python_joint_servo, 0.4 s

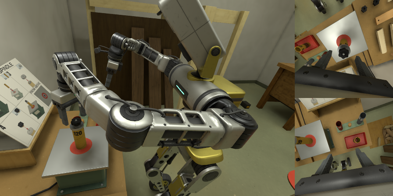R joints 106 63 -82 123 -86 97 64, 397 -242 360, 28 -1 -96, -6 -100 0, 72. L joints 98 5 -83 64 -88 98 -160, 514 -8 329, 4 -2 -100, 64 77 1, 72. Torso joints 425. Base. Camera 375 458 695, -23 -82 -52, -97 21 10
right.servo_j([1.847, 1.098, -1.427, 2.151, -1.504, 1.698, 1.117])
right.gripper.move(0.072)
left.servo_j([1.712, 0.095, -1.445, 1.118, -1.529, 1.716, -2.797])
left.gripper.move(0.072)
torso.move(0.425)
base.move(0.000, 0.000, 0.000)

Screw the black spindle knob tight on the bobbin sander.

right.servo_j([1.848, 1.099, -1.427, 2.152, -1.504, 1.699, 1.116])
left.servo_j([1.770, 0.382, -1.381, 1.557, -1.520, 1.713, -2.471])
